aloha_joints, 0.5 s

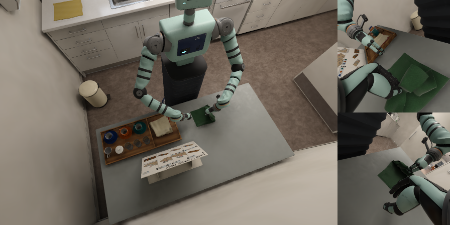R joints 39 43 -67 84 105 -52 -47, 388 -123 901, 0 0 -100, 0 100 0, 24, tips 13 21 105, 18 58 105, 3 58 105. L joints 37 26 -54 78 87 -75 -26, 408 67 908, -1 17 -98, 0 98 17, 0, tips 13 -29 105, 18 -41 105, 6 -41 106. Torso joints 441. Base. Camera 772 -377 2066, -38 11 -92, 32 95 -2
[0.653, 0.455, -0.934, 1.370, 1.513, -1.308, -0.461, 0.00, 0.013, -0.029, 0.105, 0.018, -0.041, 0.105, 0.006, -0.041, 0.106, 0.683, 0.744, -1.170, 1.468, 1.828, -0.904, -0.813, 0.29, 0.013, 0.021, 0.105, 0.018, 0.058, 0.105, 0.003, 0.058, 0.105, 0.441, 0.000, 0.000, 0.000]

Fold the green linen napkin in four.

[0.715, 0.314, -1.023, 1.213, 1.386, -1.322, -0.368, 0.00, 0.016, -0.057, 0.092, 0.015, -0.022, 0.095, 0.004, -0.031, 0.100, 0.683, 0.746, -1.170, 1.469, 1.829, -0.905, -0.813, 0.30, 0.013, 0.021, 0.105, 0.018, 0.058, 0.105, 0.003, 0.058, 0.105, 0.441, 0.000, 0.000, 0.000]
